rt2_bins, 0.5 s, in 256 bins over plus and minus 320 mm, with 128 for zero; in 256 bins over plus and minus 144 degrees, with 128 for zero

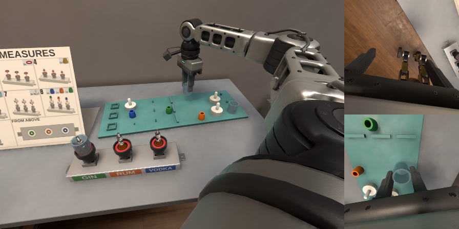R 426 -513 965, 0 0 -100, 92 -38 0, 36. L 452 250 1178, 0 0 -100, 0 -100 0, 110. Base. Head -47 41. Camera 97 -62 1284, 51 -56 -65, -74 -68 0

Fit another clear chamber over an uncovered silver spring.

0 119 181 146 128 128 128 179 128 128 128 128 128 128 0 128 128 128 128 128
